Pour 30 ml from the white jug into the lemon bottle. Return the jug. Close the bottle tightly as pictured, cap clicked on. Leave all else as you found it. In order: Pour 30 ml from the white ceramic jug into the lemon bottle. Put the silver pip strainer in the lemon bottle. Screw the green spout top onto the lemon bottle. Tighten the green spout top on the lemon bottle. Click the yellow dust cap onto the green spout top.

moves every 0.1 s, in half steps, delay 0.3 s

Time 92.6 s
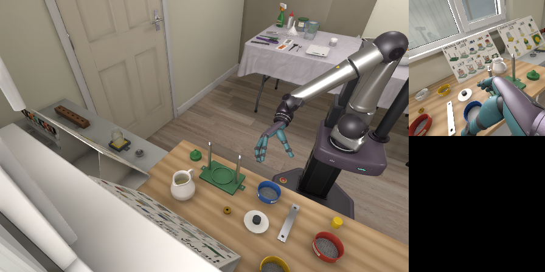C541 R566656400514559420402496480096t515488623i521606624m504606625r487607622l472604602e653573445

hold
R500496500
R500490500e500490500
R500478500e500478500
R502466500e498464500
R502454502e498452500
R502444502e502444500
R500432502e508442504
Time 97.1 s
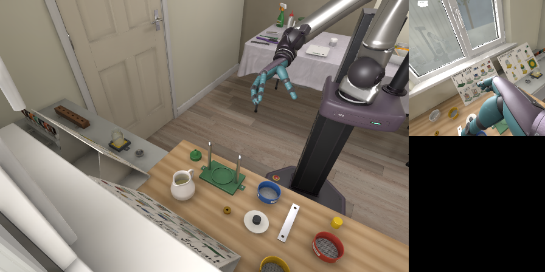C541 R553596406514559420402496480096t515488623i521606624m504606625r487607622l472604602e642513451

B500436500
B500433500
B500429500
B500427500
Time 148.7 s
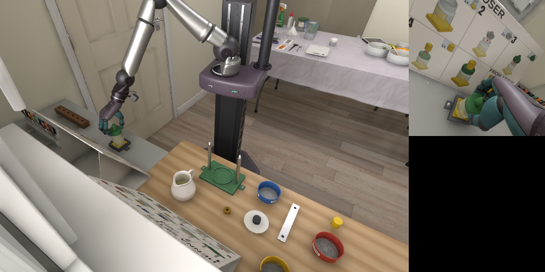C541 R400669454501600500429501429044t512517624i521576625m504577625r487570622l472573609e454548514

R500502502502592502500
R500502502502594502500
R498502504502600502500
R498502502502612502500
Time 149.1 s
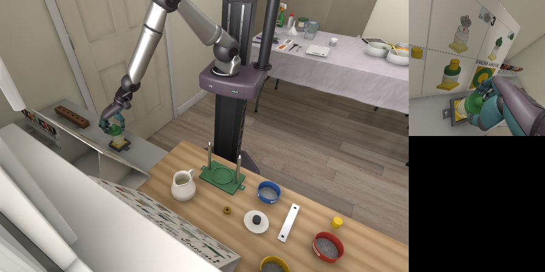C541 R400669454501600500403501477045t515517624i521576625m504577625r487570622l472573609e469542478

R498500500502624502500e625682338
R498500500502634502500
R498500500502638504500
R500502502502640504500
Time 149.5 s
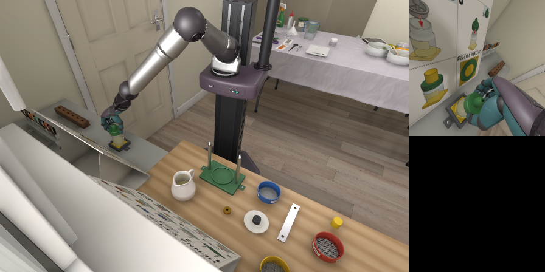C541 R399669455501600500403501524045t517517624i522576625m504576625r487570622l472573609e489556446

R500502504504640502500
R500502506502640500500
R500502506502638500500
R502502506502638500500
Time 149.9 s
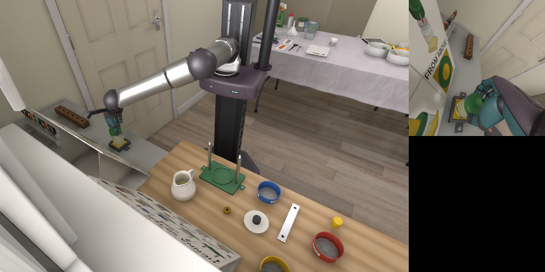C541 R399669454500600499452501587045t515517624i521576625m504577625r487570622l472573609e498581431

R502502506502622498500
R502500506500586498500
R502500506500546498500
R502500504
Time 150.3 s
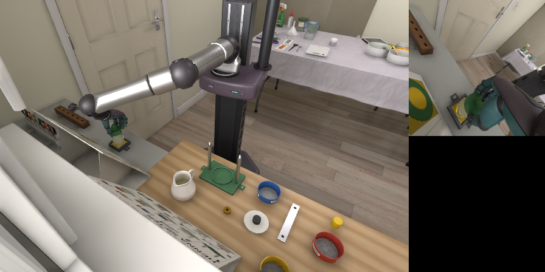C541 R399669455499600500524500597045t515517624i521576625m504577625r487570622l472573609e482592436

hold
hold
hold
hold
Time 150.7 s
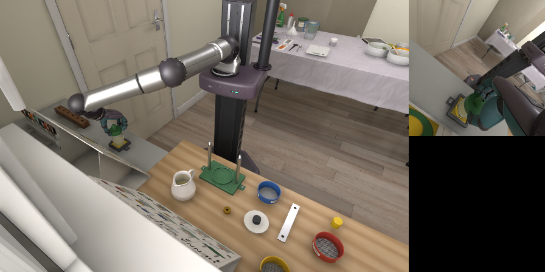C541 R399669455500600501550500587045t515517624i521576625m504577625r487570622l472573609e472594443

Rt503524495i499487498m501492499
Rt501506500i500497500m500498500
Rt500498500i500501500m500501500r500502500l500502500
Rt500497500i500503500m500503500r500504500l500504500
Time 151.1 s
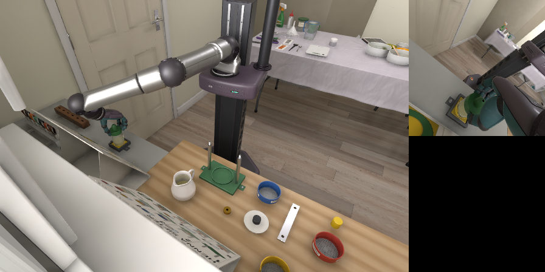C541 R399669455500600500550500587045t515517624i521576625m504577625r487570622l472573609e472594443

Rt501493500i500507500m500506500r500509500l500510500
Rt501492500i500509500m500509500r500512500l500512500
Rt501495500i500504500m500504500r500510500
Rt500499500
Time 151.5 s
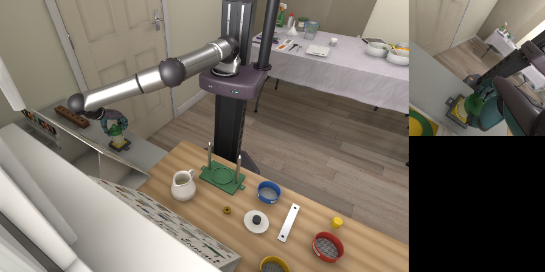C541 R399669455500600501550500587051t514513624i521579625m504580626r487573622l472576609e472594443

R502498500500488500500t500501500
R500500500498450500500e547498467
R500498498498410500500t500501500
R502498498500380500500
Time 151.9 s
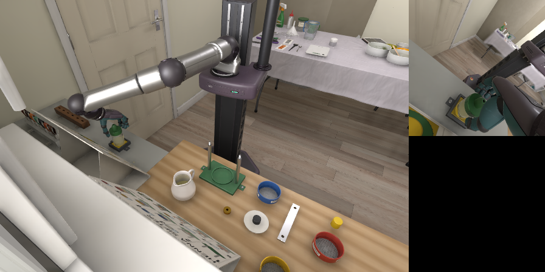C541 R399670455500600501550499586062t515508624i521585625m504585626r487584622l472587609e471594443

R504496498502368500500
R504496500502364502500
R504496500502362502500
R504496500502362502500e572410493
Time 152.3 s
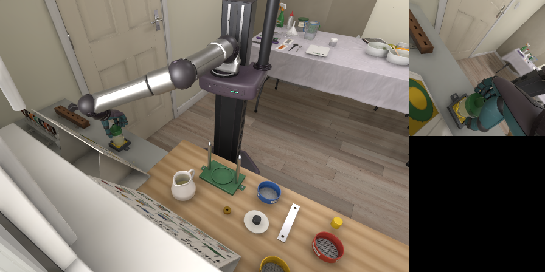C541 R399670455500600499507501600061t515509624i521584625m504585626r487585622l472587609e481592437

R504496500502362502500
R504498500500362502500
R506500502500366502500
R506498502500378502500
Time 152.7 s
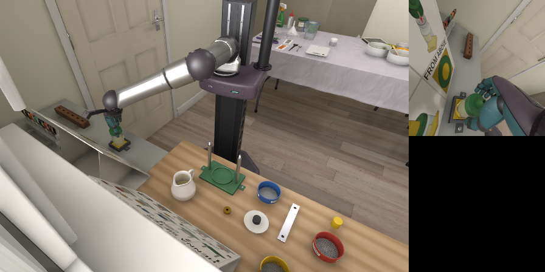C541 R399670454501600499437501578061t515509625i521584625m504585626r487585622l472587609e497582431

R504494498500390504500
R502490494498398504500
R500488494496404504500
R500488494496408502500
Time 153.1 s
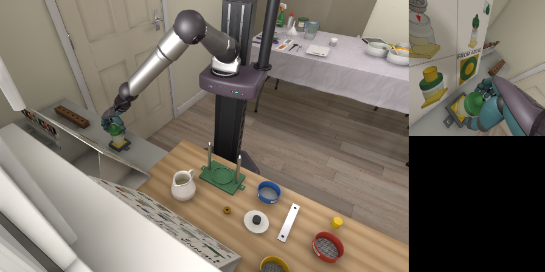C541 R400671455502600501402502518061t515509625i521584625m504585626r487585622l472587609e489557445

R500488496496410502500
R500488496496410502500
R498488500494410502500
R498490502494408502500
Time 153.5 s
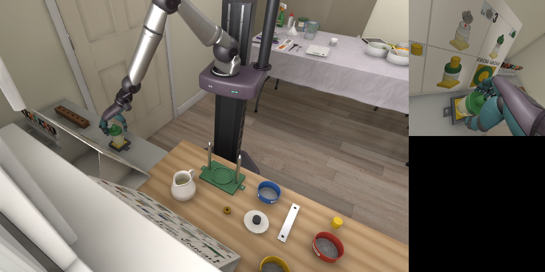C541 R400671455501600502404502472061t515509625i521584625m504585626r487585622l472587609e469543476

R494488504496402502500e433626755
R492486506496394502500e448662731
R490484508496382502500e461684685
R492486512494374502500
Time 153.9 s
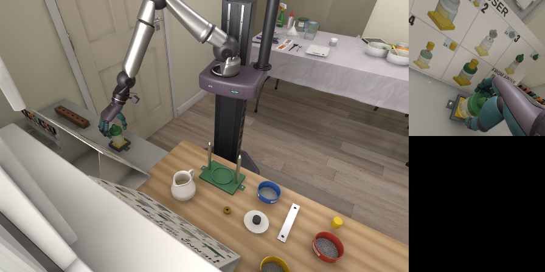C541 R402671454502600502434502425061t515509625i521584625m504585626r487585622l472587609e455547512

R494490512494368500500
R498494510496364498500
R500496508498362498500
R502498506498362498500
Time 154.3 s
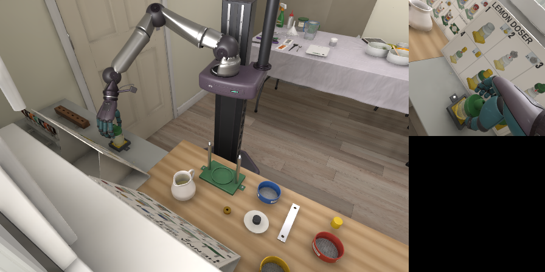C541 R400670454500600502491502400061t515509625i521584625m504585626r487585622l472587609e447573542

R502498504498362498500
R502498504500364496500e473550357
R502496502500396496500
R502496502502436496500
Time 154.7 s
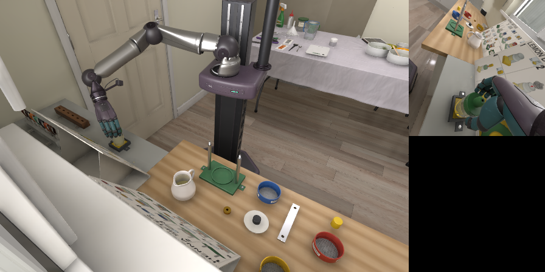C541 R400669455499600501554501416061t515509625i521584625m504585626r487585622l472587609e441591536

hold
hold
R502498502500498500500
hold
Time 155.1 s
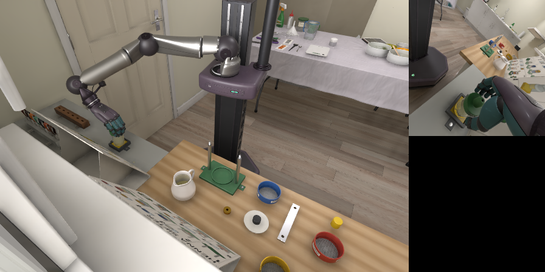C541 R400669455500600500593500464061t515509625i521584625m504585626r487585622l472587609e437597518

hold
Rt500509500i500491500m500490500r500491500l500491500
Rt500512500i500488500m500488500r500488500l500489500
Rt500511500i500488500m500488500r500488500l500490500
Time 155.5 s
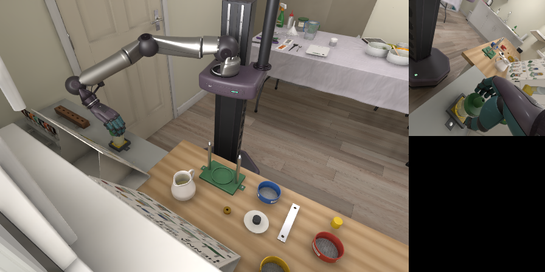C541 R400669455501600500594499466061t515509625i521584625m504585626r487585622l472587609e437597516

Rt500502499i500499499m500499499r500495500
Rt501516497i499493498m501496498
Rt502530493i499486497m501493497
R504498500500516500500t503536490i499482496m500490497
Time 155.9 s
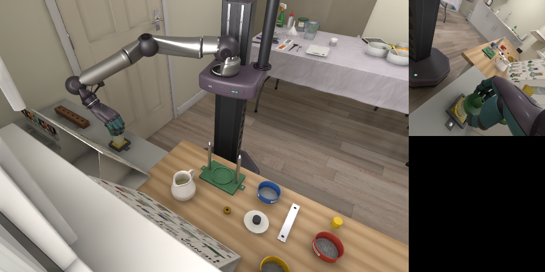C541 R400669455501600500594499466047t515514625i522577626m504576626r487573622l472575610e437597516

R504498500500554502500t503534490i499481496m500489497
R504498500500594502500t503534490i499478496m500486497r500498500l500498500
R504498500500620500500
R504500498498632500500e534456631
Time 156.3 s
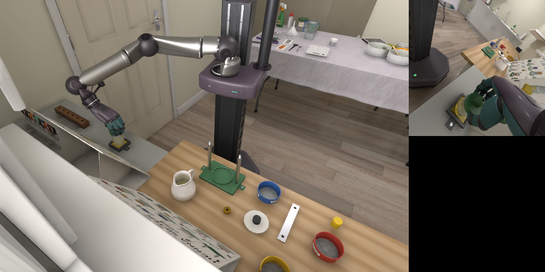C541 R400669455501600500593499462045t515517624i521578625m504578625r487572622l472574610e437597517

R504500498498638500500
R504500498498640500500t503532491i499480496m501487497
R502502498498640500500t503531492
R502502498498636500500t503530492i499481496
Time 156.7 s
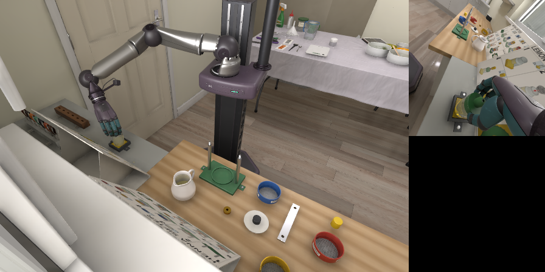C541 R400669455500600501553501415045t515518624i521577625m503578626r487570622l472573610e440592533

R504504498498628502500t502529492m500488497
R504506498498620502500i499482497
R504506498498610502500t503529493i499483497
R500504500498600502500
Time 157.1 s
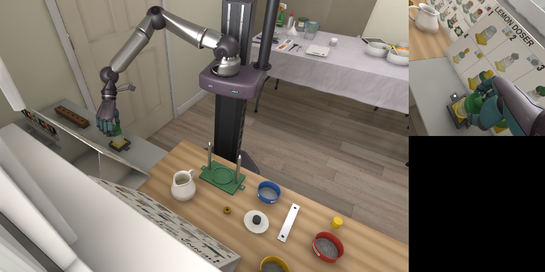C541 R400669454501600501481502402045t515517624i521577625m504577626r487570622l472573610e446576543

R498502502500594502500
R498502502502590502500
R498502502502590502500
R498504502502590502500t506531492
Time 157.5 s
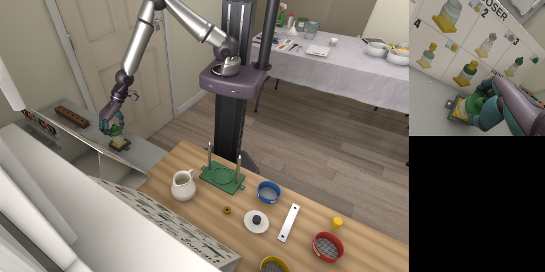C541 R400670454501600499429500430045t513516624i521576625m503577625r487570622l472573610e453550519

R498504502504590502500
R498504502504590500500
R500504502504590500500t503533491i499482496
R500504502502600500500
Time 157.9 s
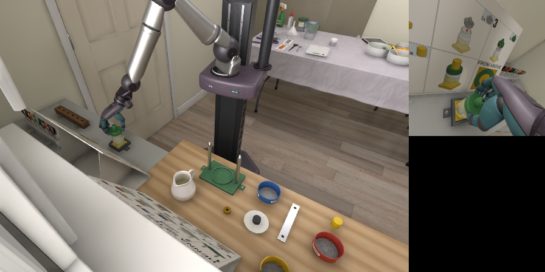C541 R400670454501600499404500472045t515516624i521576625m503577625r487570622l472573610e466542483

R498502500502612500500e646676313
R500502498502622500500t500533491
R500502498504630502500
R500502500504634500500
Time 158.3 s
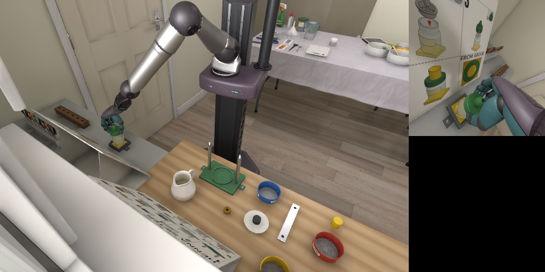C541 R399670455501600499403501523045t518516624i521576625m503576625r487570622l472573610e486553450

R502504500504638500500
R502504502504638498500
R504504504504638498500
R504504504504638498500t504531492
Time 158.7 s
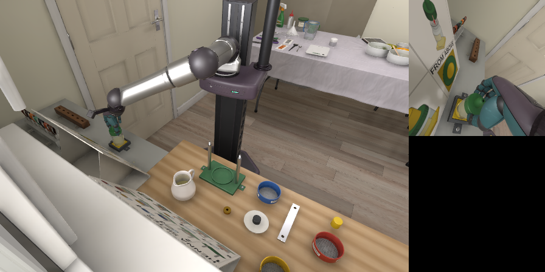C541 R399669454500600498434501575045t515516624i521576625m503576626r487570622l472573610e499580431

R506504504502636496500
R506502504502610496500
R506502502500570496500
hold
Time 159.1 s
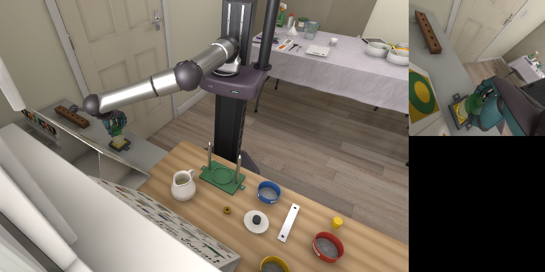C541 R398670455498600500512501599045t513517624i521576625m503577626r487570622l472573610e486593434

hold
hold
hold
hold
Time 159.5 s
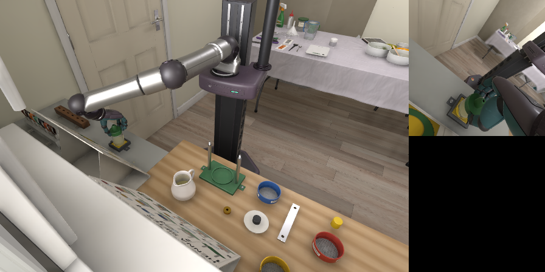C541 R399670455499600501549500587045t513517624i521576625m503577626r487570622l472573610e472596442

Rt505531492i499483497
Rt503516498i500491499m501494499
Rt499500500i500499500m500499500
Rt499498500i500502500m500502500r500502500l500502500
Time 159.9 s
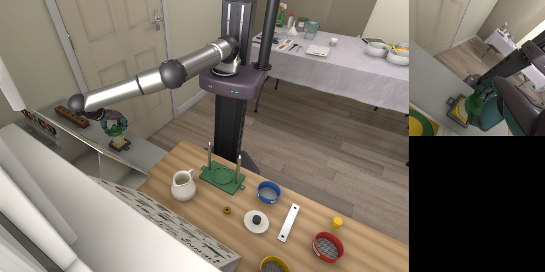C541 R399670455500600500550500587045t514517624i521576625m503577626r487570622l472573610e472596443

Rt500497500i500504500m500504500r500505500l500505500
Rt501492500i500509500m500509500r500515500l500511500
R502500502m500506500r500512500l501510500
Rt501496500i500503500r500508499
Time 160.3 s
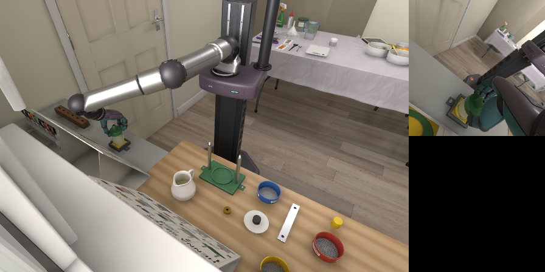C541 R399670455500600500550500587049t513514624i521578625m503578626r487571622l472574610e472596443

Rt501501500m501500500l500504499
R502498500500478500500e522502484
R500498500500436500500
R502498498500396500500l500501500
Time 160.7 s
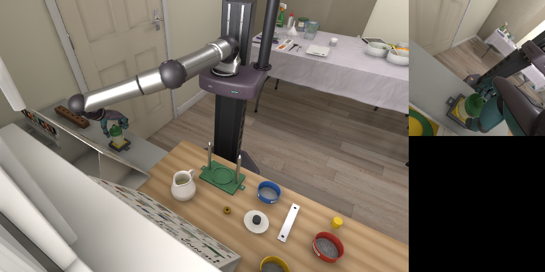C541 R399670455500600500550500587063t514507624i521585625m503585626r487584622l473585610e472596443

R502496498500370500500e627476432
R504496498500360500500
R502494498502356502500
R502494500502356502500
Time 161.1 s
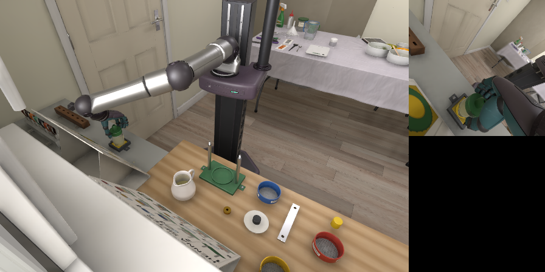C541 R399671455500600499518501598061t515509624i521585625m504585626r487585621l472587609e479595438

R504496500502356502500
R506498502502360502500
R506500502502368502500
R506500502500376504500
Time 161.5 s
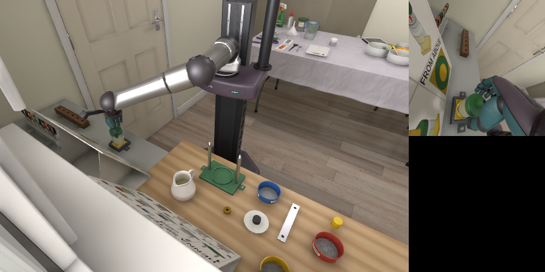C541 R399670454501600499444502583061t515509624i521585625m504585626r487585621l472587609e497587430

R504496500500388504500
R504492496498398504500
R502488494498404504500
R500486494496408504500
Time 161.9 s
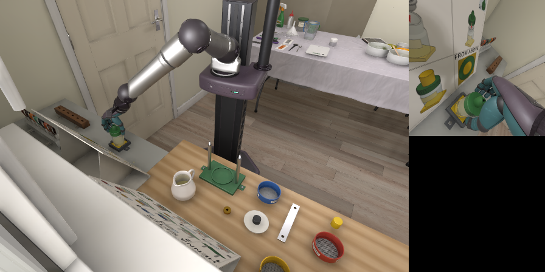C541 R399671455502600500406502533061t515509624i521585625m504585626r487585621l472587609e493562440

R498486494496408502500
R498486496496408502500
R498488498496408502500
R498488500494408502500
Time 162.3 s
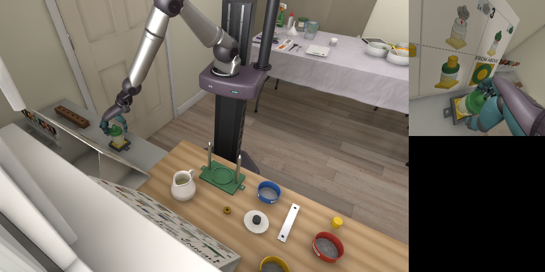C541 R401672455501600502404502474061t515509624i521584625m504585626r487585621l472587609e471544472

R496488502494408502500
R494488504496400502500e444630733
R492486508496384502500e452670705
R492486510496372502500
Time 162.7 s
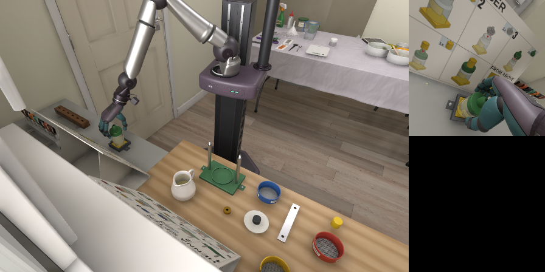C541 R401671454502600502429502430061t515509624i521584625m504585626r487585621l472587609e456546506

R492488512494362500500
R494490512494358500500
R498494510496358498500
R500496508498384498500
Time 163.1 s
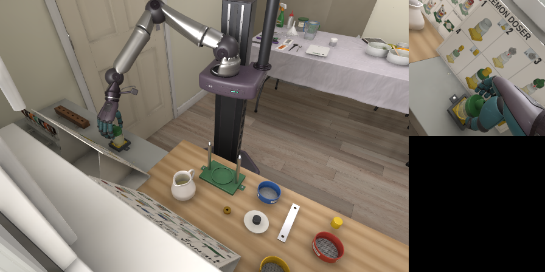C541 R401670454500600502483502401061t515509624i521584625m504585626r487585621l472587609e447568538

R502498506498426498500
hold
hold
hold
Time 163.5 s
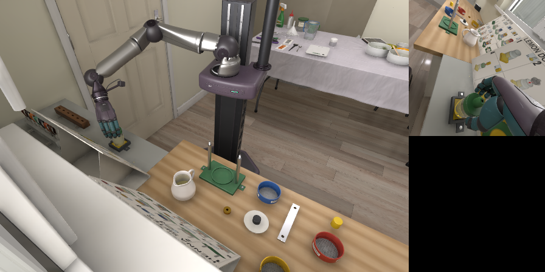C541 R400670455500600500552500415061t515509624i521584625m504585626r487585621l472587609e441588537

hold
Rt500508500i500493500m500493500r500493500l500492500
Rt500512500i500488500m500488500r500488500l500488500
Rt500512500i500488500m500488499r500488500l500489500
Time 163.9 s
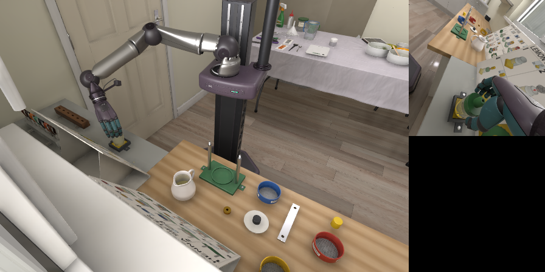C541 R400670455500600500560500420061t515509624i521584625m504585626r487585621l472587609e440591534

Rt500503500i500499500m500500499r500496500l500497500
Rt501517497i499494499m500499499
Rt502531492i499487497m500495498
R502498500500510500500t503534490i499482496m500491497
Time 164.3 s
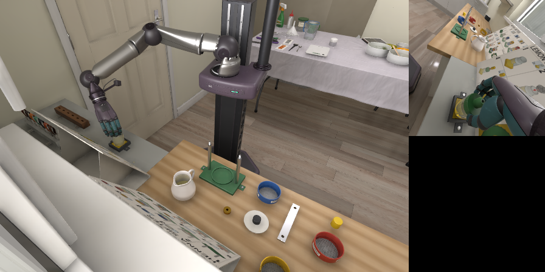C541 R400670455500600500560499420047t515514625i521577626m504577626r487573621l472575609e440591534

R502498498500546500500t503534490i500478495m500486497r500499500l500499500
R502498498500586500500r500497500l500497500e527458567
R504500498500618500500
R504500498500634500500
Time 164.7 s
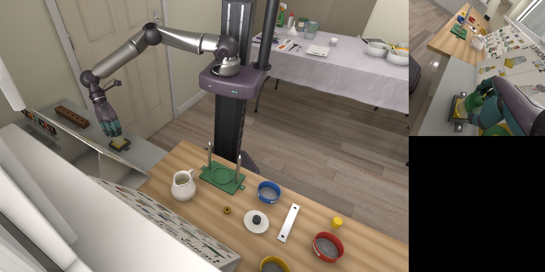C541 R400670455500600500558500418045t515519624i521579625m504579625r487574621l472576609e440591534

R504502496498638500500
R504504496498636502500
R502504496498624502500
R502504498498612502500t504533490i498481496m501488497
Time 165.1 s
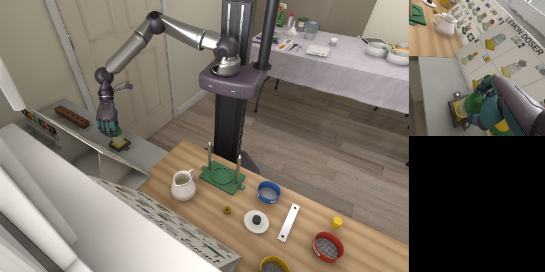C541 R400670455501600501500501400045t515518624i522578625m504578626r487571621l472573609e445581543

R500504498498602502500t505532491
R498502500500596502500
R496502500500594502500
R496502500502592502500
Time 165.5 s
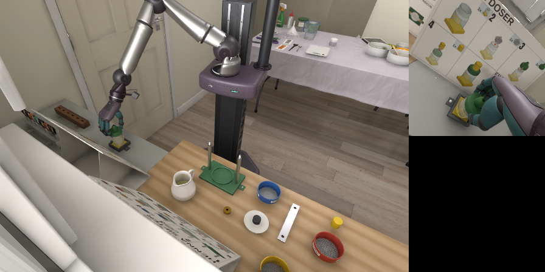C541 R401670454501600500438501422045t513518624i521577625m504578625r487571621l472573609e451555526

R496504502502590502500
R498504502504590500500
R498504502502588500500t505533491m500489498
R498504500502592500500
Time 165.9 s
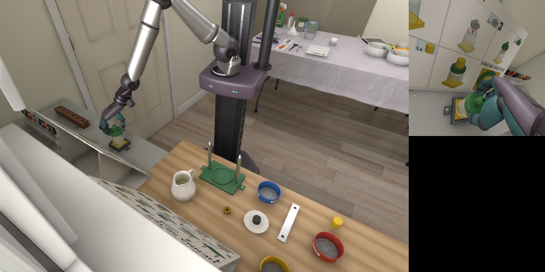C541 R400670454501600499407501462045t514518624i521577625m504578625r487571621l472573609e462543491

R498504500502598502500e652644291
R498504498504606502500t501533490
R498502496504618502500
R498502496504628502500
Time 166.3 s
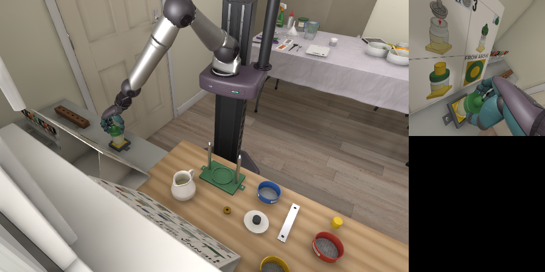C541 R399670455501600499401501511045t518517624i521577625m504577625r487571621l472573609e480548457

R500504498504636502500t499533490m500491498
R500504500504640500500
R502504502504640500500
R504504504504632498500t505532491m501489497
